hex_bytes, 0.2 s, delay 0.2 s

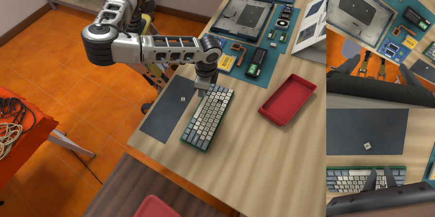R 95 544 361, 1 100 0, 31 0 95, 24. L 220 333 746, 0 100 0, -23 0 -97, 110. Base. Camera 1424, -10 88 47, 99 11 0

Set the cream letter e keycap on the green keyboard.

9387B68348077F9709C82800800800800800800000800800800
